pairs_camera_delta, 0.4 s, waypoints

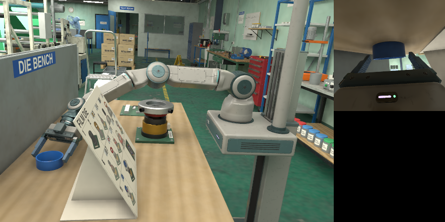R -403 155 947, -24 73 -64, 97 12 -22, 110. Base. Camera 471, 6 -96 -28

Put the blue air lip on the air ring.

position x=+0 y=+0 z=+0 grip=-32 | base forward=+0 left=+0 turn_left=+0.0
